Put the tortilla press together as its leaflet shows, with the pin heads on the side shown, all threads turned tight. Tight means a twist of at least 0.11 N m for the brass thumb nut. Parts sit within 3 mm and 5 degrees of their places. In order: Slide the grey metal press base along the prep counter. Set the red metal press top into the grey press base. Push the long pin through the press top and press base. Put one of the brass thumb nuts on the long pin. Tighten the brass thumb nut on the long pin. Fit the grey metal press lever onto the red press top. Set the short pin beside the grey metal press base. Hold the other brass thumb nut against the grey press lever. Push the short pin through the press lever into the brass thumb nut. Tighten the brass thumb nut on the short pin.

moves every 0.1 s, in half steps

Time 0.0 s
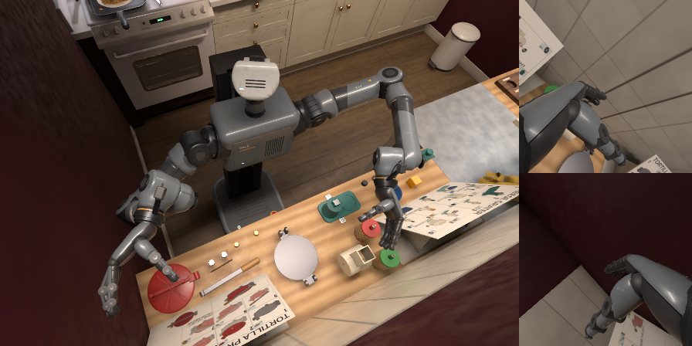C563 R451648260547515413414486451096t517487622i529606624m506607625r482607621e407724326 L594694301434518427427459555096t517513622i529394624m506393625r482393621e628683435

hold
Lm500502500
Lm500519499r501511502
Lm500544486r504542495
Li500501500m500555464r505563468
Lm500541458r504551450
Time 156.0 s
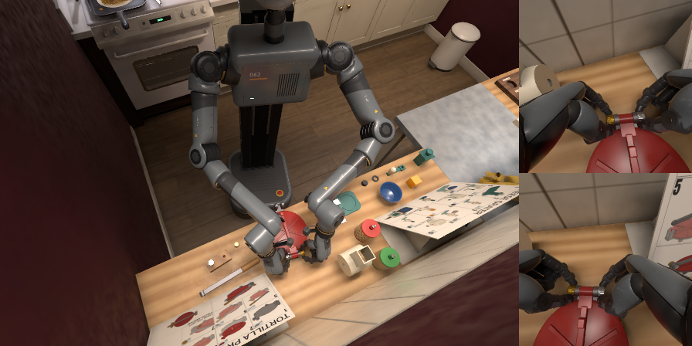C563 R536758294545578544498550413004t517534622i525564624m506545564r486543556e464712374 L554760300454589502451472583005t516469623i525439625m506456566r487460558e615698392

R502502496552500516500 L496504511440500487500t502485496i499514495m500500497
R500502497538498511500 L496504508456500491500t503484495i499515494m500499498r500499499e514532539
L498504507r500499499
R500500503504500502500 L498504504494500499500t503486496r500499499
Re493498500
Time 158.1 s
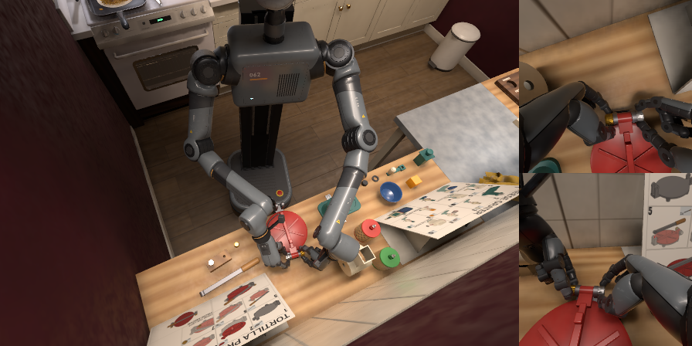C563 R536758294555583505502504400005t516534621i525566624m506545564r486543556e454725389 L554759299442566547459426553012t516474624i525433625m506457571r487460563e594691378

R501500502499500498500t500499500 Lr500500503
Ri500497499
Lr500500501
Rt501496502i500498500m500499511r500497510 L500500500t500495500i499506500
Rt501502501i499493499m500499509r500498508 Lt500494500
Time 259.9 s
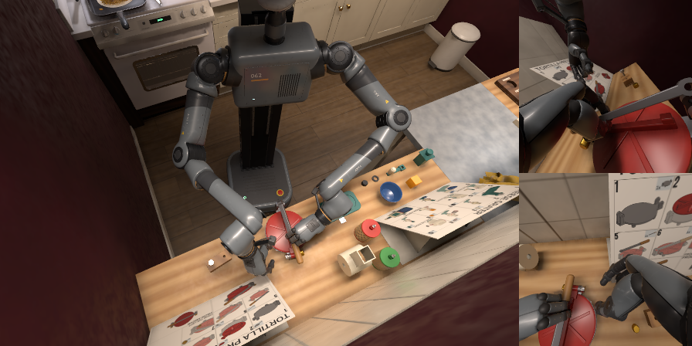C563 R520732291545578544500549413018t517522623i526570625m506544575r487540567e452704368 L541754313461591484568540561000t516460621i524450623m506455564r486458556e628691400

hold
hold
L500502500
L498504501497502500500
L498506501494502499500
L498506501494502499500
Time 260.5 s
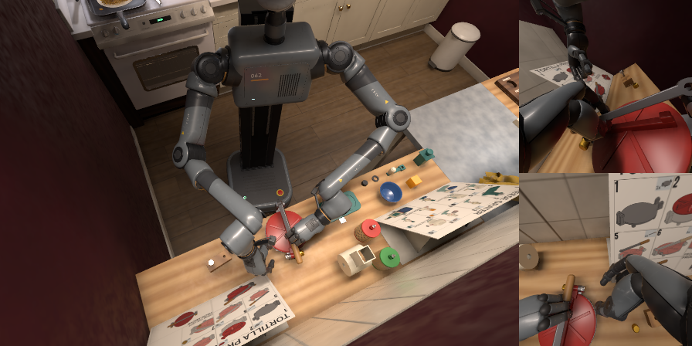C563 R520732291545578544500549413018t517522623i526570625m506544575r487540567e452704368 L540755313461590481569542559000t516460621i524449623m506455564r486458556e628692401

L498504501
L498506501499500498500
L497506500499500498500
hold
hold
L497508500t502493498i499509496
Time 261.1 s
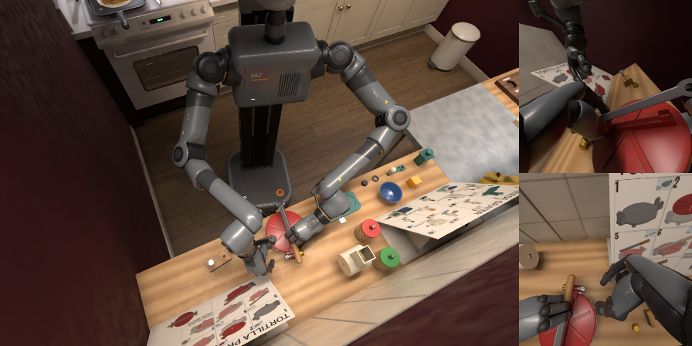C563 R520731291545578544500549413018t517522623i526570625m506544575r487540567e452704368 L540755313462590480570542558000t516459621i524449623m506455564r486458556e628692401

Lt500501500i500501500
Li500499500
L499508498500500500500t500502500i500499499
Lt500503500i500499499
Lt500504501i500498500
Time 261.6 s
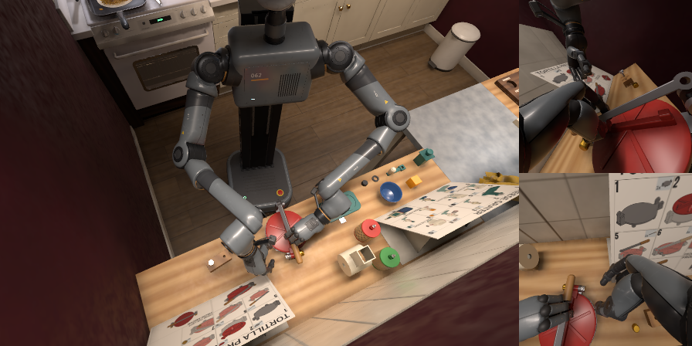C563 R520731291545578544500549413018t517522623i526570625m506544575r487540567e452704368 L540755313462590480569543558000t516460620i524446623m506455564r486458556e628693401

Lt500514502i501488501m500501504r500501504
Lt500519504i501487502m500500506r500502506
Lt501522504m500500506r500502507
Lt501523504i501496501m500500506r500501505
Lt500524503m500501505r500500504
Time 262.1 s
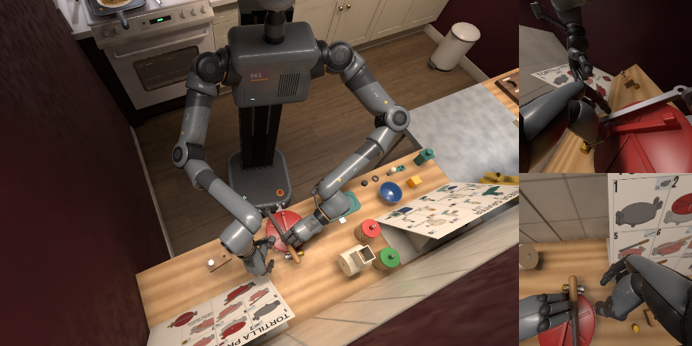C563 R519731291545578544500549413018t517522623i526570625m506544575r487540567e451704368 L539754312461590479569543558008t518468621i525432625m506456572r487460564e628692401

Lt500524503m500501504
Lt499524503r500500502
Lt499524503
Lt498525502
L505520506
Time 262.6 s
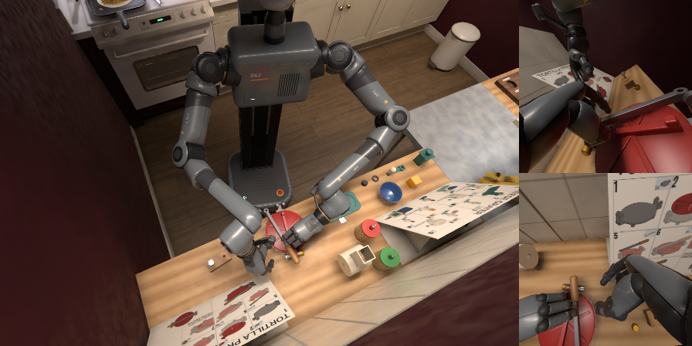C563 R519731291545578544500549413018t517522623i526570625m506544575r487540567e451704368 L539753312461590479569544557013t519473623i525432625m506456575r487460567e628692400

L505520506
hold
L505518506t497523502
hold
Lt497522501
Lt497521500
Lt497521500
Lt496521500
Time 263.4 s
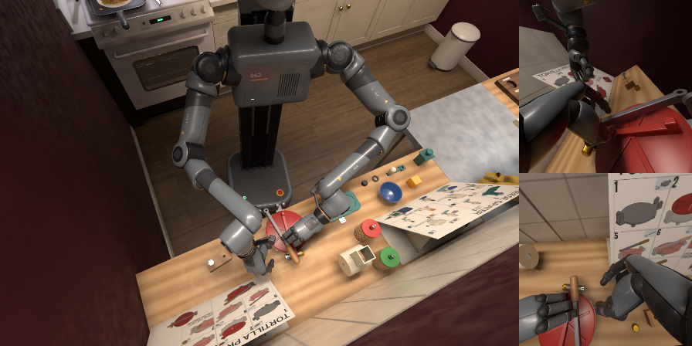C563 R519731291545578544500549413018t517522623i526570625m506544575r487540567e452704368 L539753312461590479569543558016t518477624i525432625m506456575r487460567e628692401

hold
hold
L500504500t500501500
L502500503t501497501
L502492503t501495500
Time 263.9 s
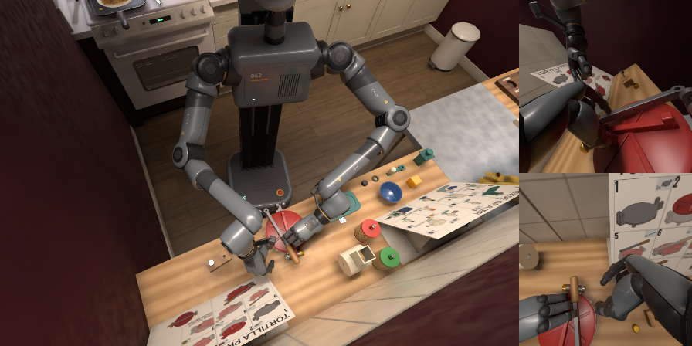C563 R520732291545578544500549413018t517522623i526570625m506544575r487540567e452704368 L540754313462590480570542558025t515486624i525432625m506456575r487460567e628692401

L500484500t501494500
L498478497498500501500t501492499
L496478498t501493499
L494484499
L497492500
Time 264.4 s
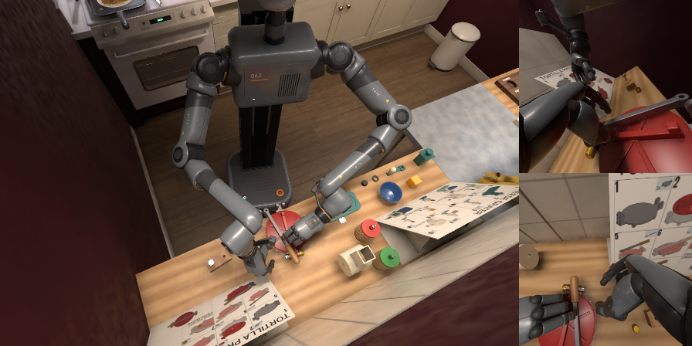C563 R520732291545578544500549413018t517522623i526570625m506544575r487540567e452704368 L539750312461590479569543558015t517476624i525432625m506456575r487460567e629691401

R500500500
L500498500
hold
hold
hold
R486498501 L498494497500500493500t500505500i500495500
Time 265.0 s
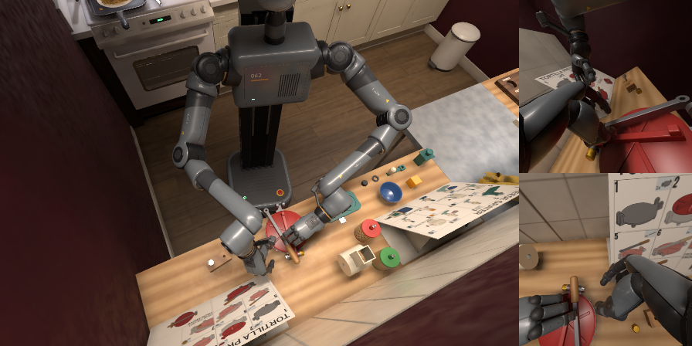C563 R520732291545578544500549413018t517522623i526570625m506544575r487540567e452704368 L539749312461590479569543558015t517476623i525432625m506456575r487460567e629691401

R471496502 L497488492500500483500
R448492504 L496480485501500472500
R435490506 L494474479501498462500
R442490503 L493474478502498456500
R464494502 L494478479501498454500
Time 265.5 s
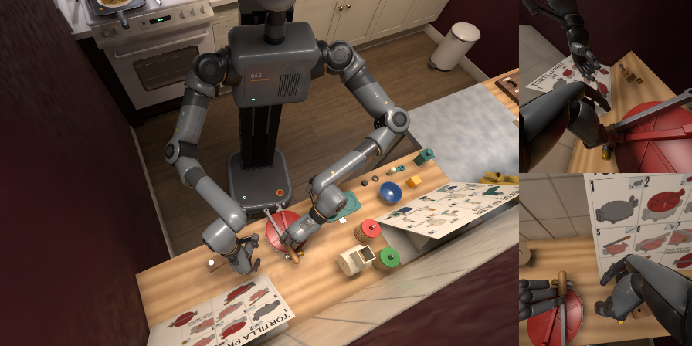C563 R507729292545578543500549413018t517522623i526570625m506544575r487540567e444704371 L539744308488597480578521558022t517481624i526427625m506456575r487460567e624689395

R483498500 L496484478501498454500e463464450
R494498499 L496490475501498452500
L496492475500498450500
R498500501 L493496478501500452500
L493504478501500452500
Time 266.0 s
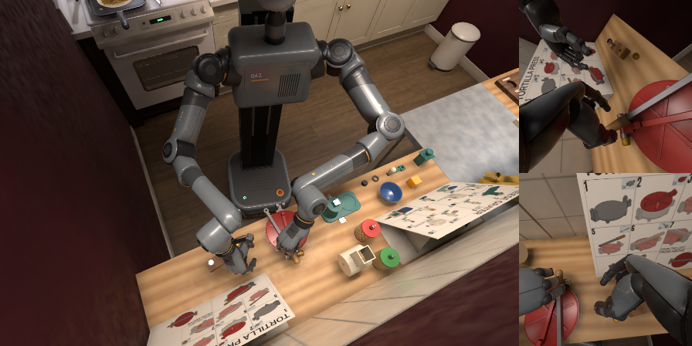C563 R504729292545578544500549413018t517522623i526570625m506544575r487540567e443704371 L540742301532593481579485559022t517481624i526427625m506456575r487460567e611681382

L495510476501498452500
L496516478501498452500
L497520480501500454500
L497524480501500457500
L497526480501500457500
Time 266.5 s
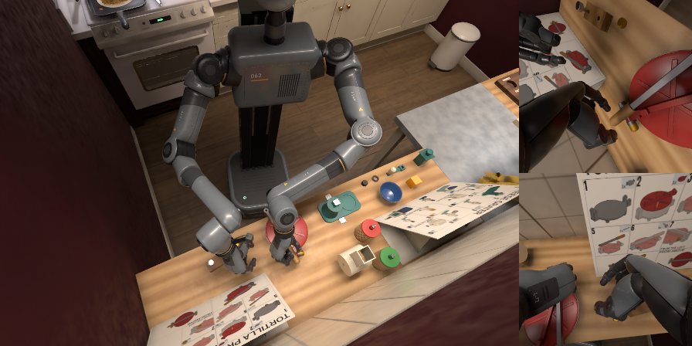C563 R504729292545578544500549413018t517522623i526570625m506544575r487540567e443704371 L540745295568571482565452559022t517481624i526427625m506456575r487460567e590678373

L496520485501500467500
L498514491500500480500
L500506497500500490500
L502504499499500496500
hold
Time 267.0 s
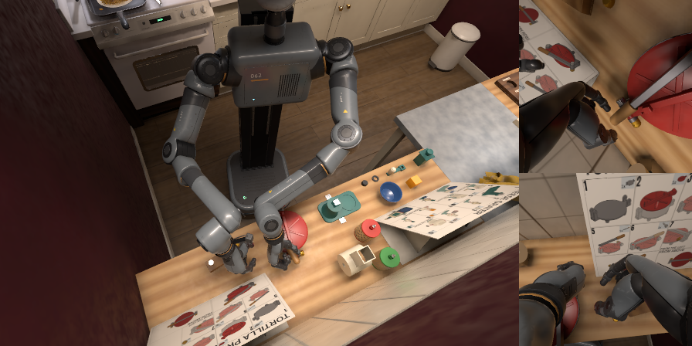C563 R504729292545578544500549413018t517522623i526570625m506544575r487540567e443704371 L540748293580557483555441559022t517481624i526427625m506456575r487460567e578679372

hold
hold
L503502500t500496500i500503500
L506506501t500492499i499507498m500500498r500500498
L510514500498500501500t500497500i500503500m500499500r500500499
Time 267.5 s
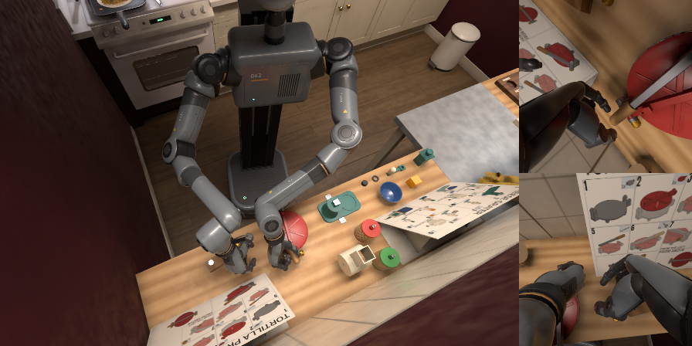C563 R504729292545578544500549413018t517522623i526570625m506544575r487540567e443704371 L541749293580557482555441560017t517477623i526430625m506456574r487460566e578680372

L513518500t500501500i500499500m500500501r500500501
L513518500497498500500r500500501
L512518499497498500500e505502504
L510514500
L506506501498500501500
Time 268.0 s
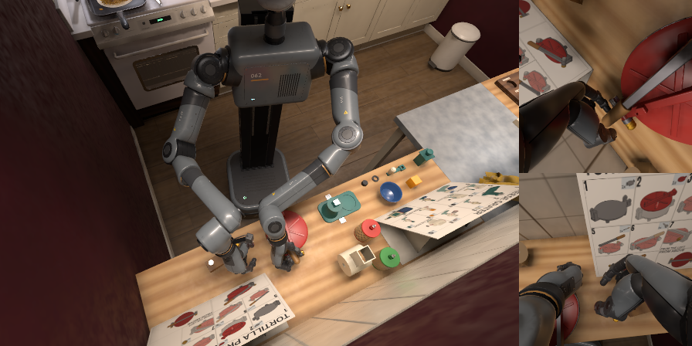C563 R504729292545578544500549413018t517522623i526570625m506544575r487540567e443704371 L544753292580557482554443561018t517478623i526430625m506456575r487460567e580681373

L503504500
L503502500
hold
hold
hold
Lt500495500i499504500
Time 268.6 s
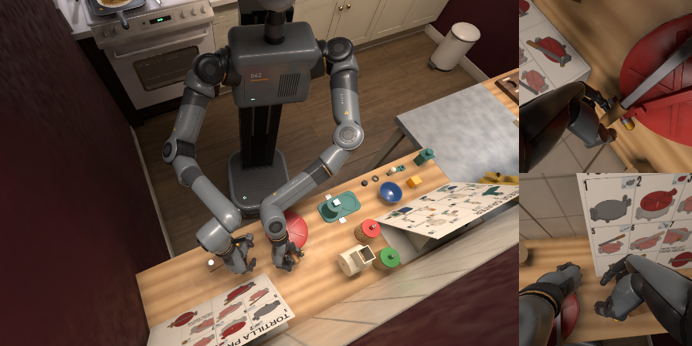C563 R504729292545578544500549413018t517522623i526570625m506544575r487540567e443704371 L544754293580557482555443561018t517478623i526430625m506456575r487460567e581682373

hold
Lt500495500i499504500
Lt500496500i499505500
Lt500497500
Lt500497500i500500499
Lt500501500i500502500
Lt501495499i500508498m500500499r500500499
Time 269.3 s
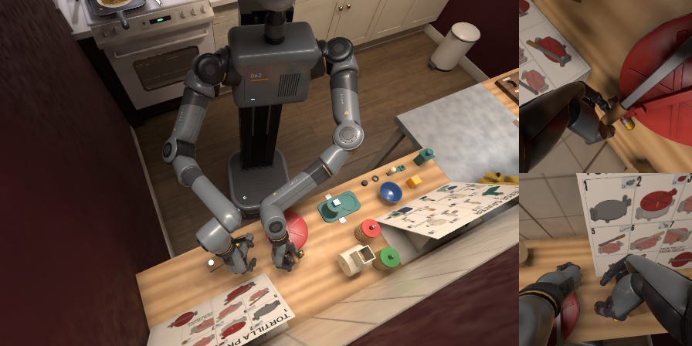C563 R504729292545578544500549413018t517522623i526570625m506544575r487540567e443704371 L544754293580557482555443561009t517471624i525435625m506456575r487460567e581682373

Lt501489497i499514496m500500497r500500497
Lt501487497i499513496
Li499513496m500500497r500500497
Lt502487497m500500497r500500497
Lt502487496i499514495m500500497r500500497
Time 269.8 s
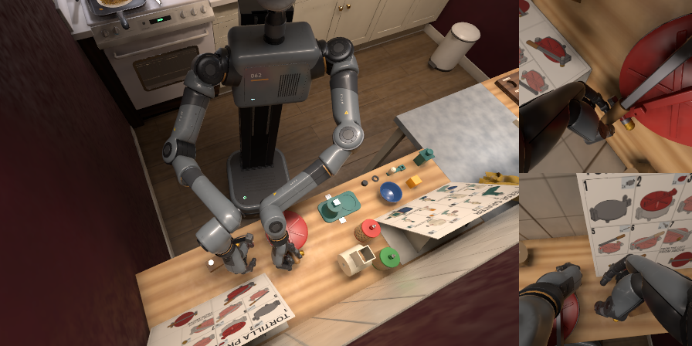C563 R504729292545578544500549413018t517522623i526570625m506544575r487540567e443704371 L544754293580557482555443562006t516470623i525437625m506456570r487460562e581682373

Lm500500497r500500497
Lm500500497r500500497
L499498498498500501500m500500497
L496494498495504504500m500500497r500499498
L494492499492508509500
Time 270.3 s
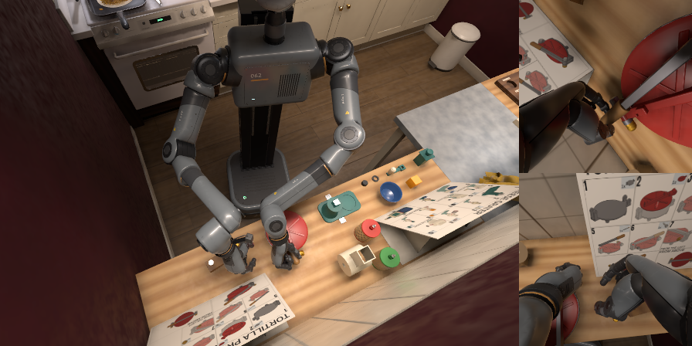C563 R504729292545578544500549413018t517522623i526570625m506544575r487540567e443704371 L544753292578558479557446562006t516470623i525437625m506456566r487459558e581681373

L496492501489510518500i499515495m500499498r500499499
L497494500486510525500
L500494500486510528500t503485496i499516494m500499498r500499499
L498494501484510529500t503484495i499518493
L498496501486510528500r500499499
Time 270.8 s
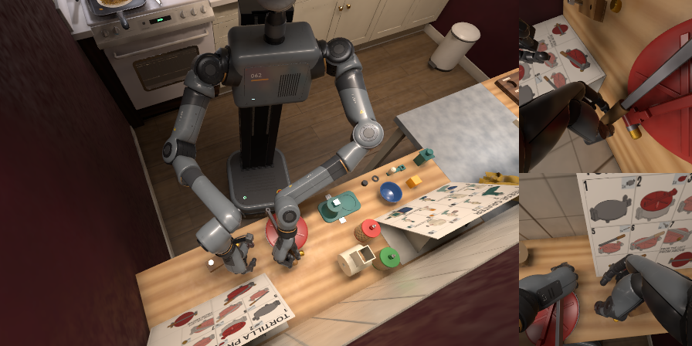C563 R504729292545578544500549413018t517522623i526570625m506544575r487540567e443704371 L542753292562570466571467562007t516469623i525438625m506455563r487458557e596682376

L500498500487510530500
L502498499487510530500
L503498500487510530500e545514524
L501498502489510528500
L501498502488510531500
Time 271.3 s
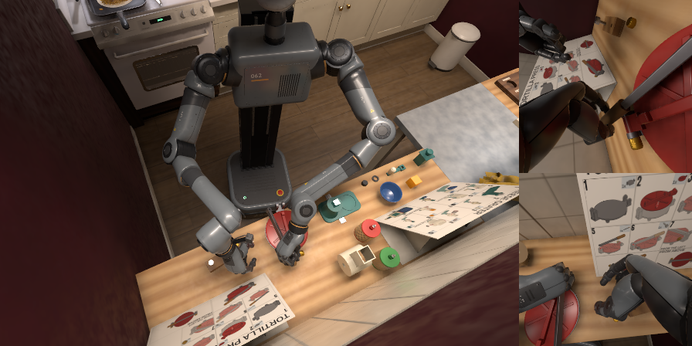C563 R504729292545578544500549413018t517522623i526570625m506544575r487540567e443704371 L541752291535580451583498556007t516470623i525438625m506455563r486457556e609686382

L503500500487508532500
L506500501488508531500
L506502501488508531500
L504502499490508527500
L504502502493506520500
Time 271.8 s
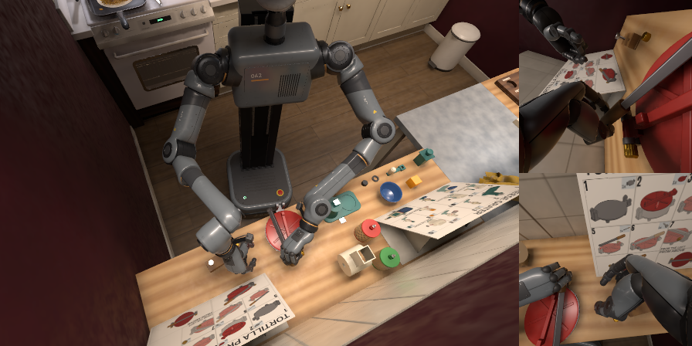C563 R504729292545578544500549413018t517522623i526570625m506544575r487540567e443704371 L541753291509581442583526549007t516470623i525438625m506455563r486457556e616698393

L503500500495504514500
hold
hold
hold
hold
L500500500500500503500
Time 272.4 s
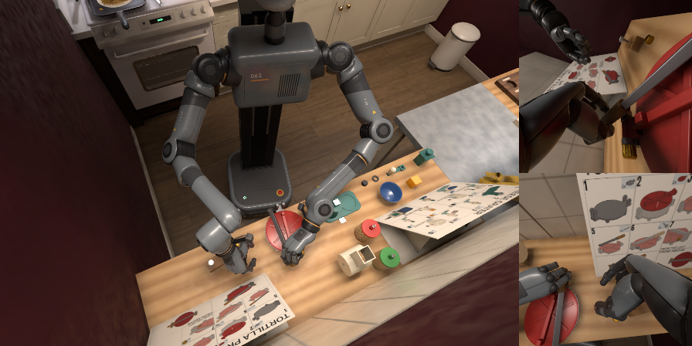C563 R504729292545578544500549413018t517522623i526570625m506544575r487540567e443704371 L541753291505580441582531548007t516470623i525438625m506455563r486457556e616701395

L500500500499502506500
L500502500499502508500
L500502500497502510500
L500502500499502508500
L500500500499502506500
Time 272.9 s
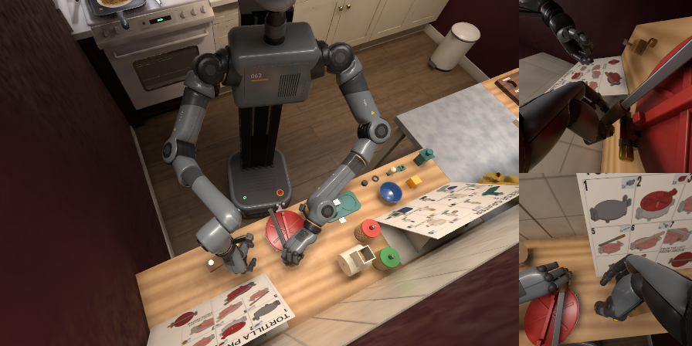C563 R504729292545578544500549413018t517522623i526570625m506544575r487540567e443704371 L541753291498580440580537546007t516470623i525438625m506455563r486457556e616705397

hold
L500500500500502503500
hold
L501500502500500500500
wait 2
Lt503488497i499513496
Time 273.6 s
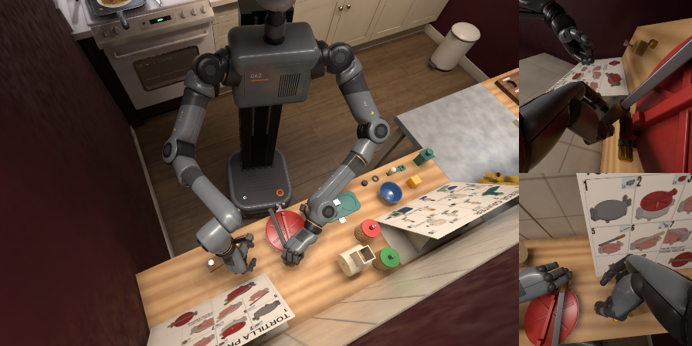C563 R504729292545578544500549413018t517522623i526570625m506544575r487540567e443704371 L541754291496580440580538546007t516470623i525438625m506455563r486457556e616705398

Lt501496499i500505499
Lt500501500i500499500
Lt500501500i500499500
Lt500501500i500498500
Lt500502500i500498500
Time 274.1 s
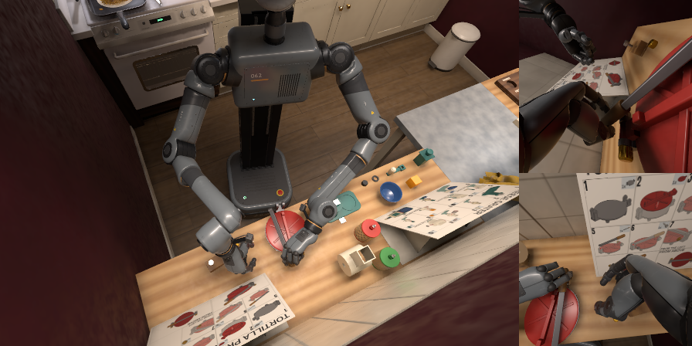C563 R504729292545578544500549413018t517522623i526570625m506544575r487540567e443704371 L541754291496580440580538546010t516472623i525436625m506455563r486457556e616705398

Lt500503500i500497500
hold
Lm500501503r500501503
hold
hold
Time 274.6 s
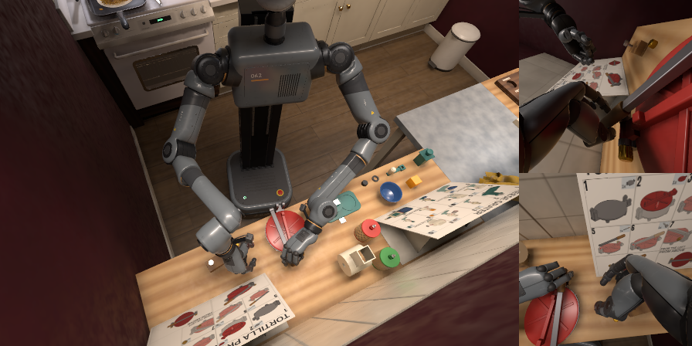C563 R504729292545578544500549413018t517522623i526570625m506544575r487540567e443704371 L541754291496580440580538546015t516476623i525433625m506456566r487458559e616705398

Lm500500501
hold
hold
Lt501499500
hold
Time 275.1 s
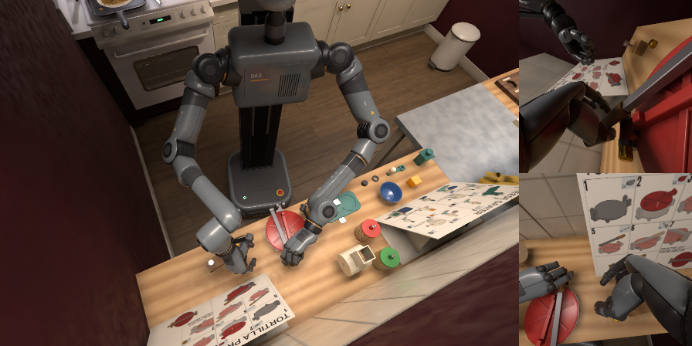C563 R504729292545578544500549413018t517522623i526570625m506544575r487540567e443704371 L541754291496580440580538546015t516476624i525433625m506456566r487458559e616705398

hold
Lt500499499
L500498500t500498499
L503494500
L504486502
L505472504
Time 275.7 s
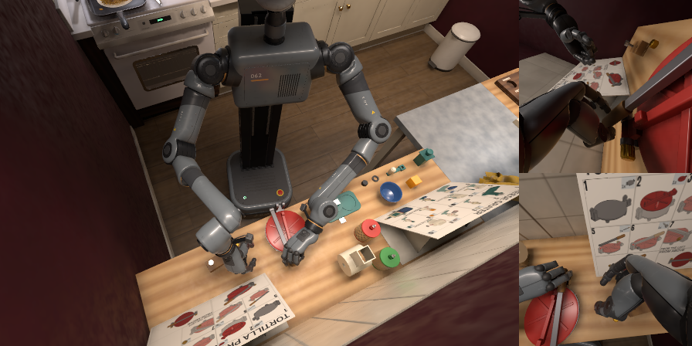C563 R504729292545578544500549413018t517522623i526570625m506544575r487540567e443704371 L541752291496580440580538546014t517474623i525433625m506456566r487458559e617704398

L498462514505500496500
L487462532514498492500t500501501m500500502r500501502
L477472552524496485500m500500505r500501504
L473488568530494480500m500500506r500501505
L475504566530494480500i500499500m500500505r500501505
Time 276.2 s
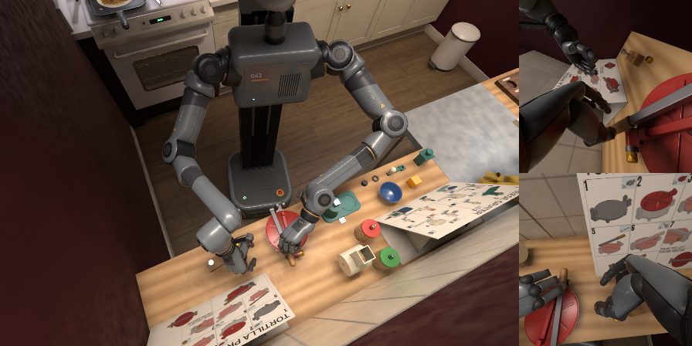C563 R504729292545578544500549413018t517522623i526570625m506544575r487540567e443704371 L538745302506588452582523553014t516475624i525433625m506456571r487459563e622687392

L479516556527496482500m500500504
L485518541520498487500r500500502e486468478
L490514527513498490500e489480486
L495508516508500494500e493488490
L496504508e496494495
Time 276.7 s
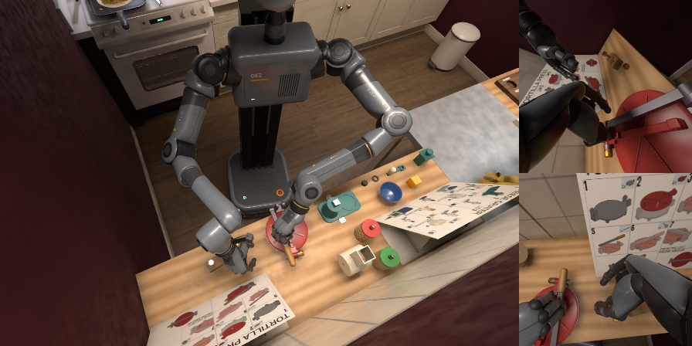C563 R504729292545578544500549413018t517522623i526570625m506544575r487540567e443704371 L535749312517593467582505557015t516475624i525432625m506456575r487460566e620680387

Le499496498
L498500501
hold
hold
hold
L500502500500498500500t500499500i500501500
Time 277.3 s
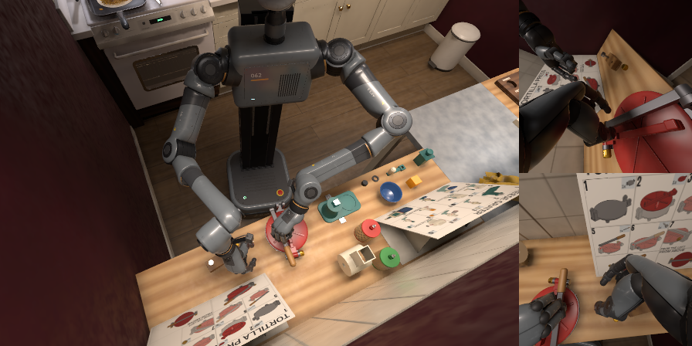C563 R504729292545578544500549413018t517522623i526570625m506544575r487540567e443704371 L535749313517593467582505556015t516475624i525432625m506456575r487460566e620679387

L500508500
L500516500
L500522500498498501500
L500526500
L499524498497498500500
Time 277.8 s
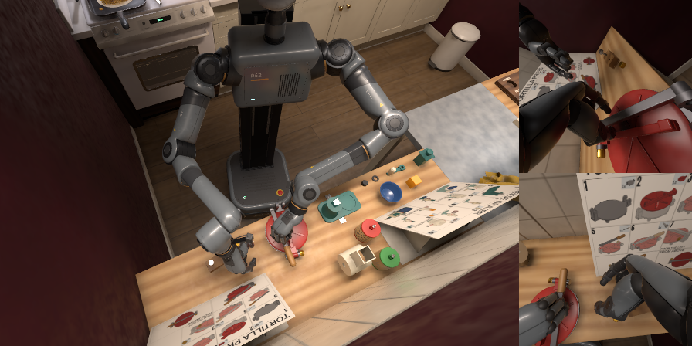C563 R504729292545578544500549413018t517522623i526570625m506544575r487540567e443704371 L535754312517593467581505558014t517474624i525433625m506456575r487460566e619683388

L500516500
L500510500498498501500t501500500
L500512500
hold
L502512499t503500500
Lt504500500
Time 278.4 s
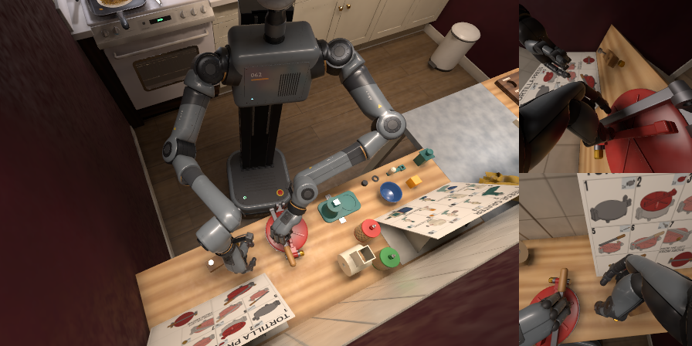C563 R504729292545578544500549413018t517522623i526570625m506544575r487540567e443704371 L534755312518592466581506559014t514475623i525433625m506456575r487460566e618685388

hold
Lt505499501
Lt504498501i500503500
Lt502496501i499505500
Lt502495500i499506500
Lt502494500i499506500
Lt503493500i500506500
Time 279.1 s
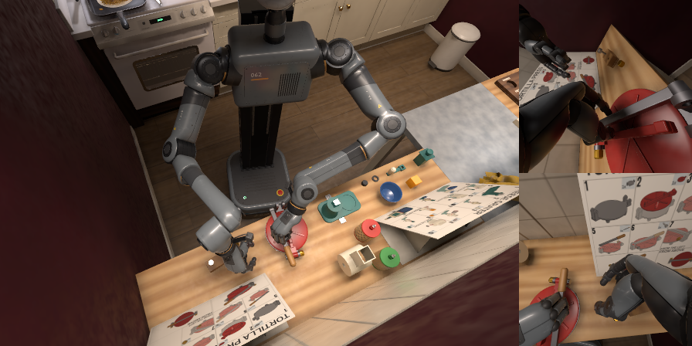C563 R504729292545578544500549413018t517522623i526570625m506544575r487540567e443704371 L534755313518592466581506559010t514474624i525439625m506456575r487460566e618685388

Lt503493500i500502500
Lt503492499i500500499
Lt503491499
Lt503491499
hold
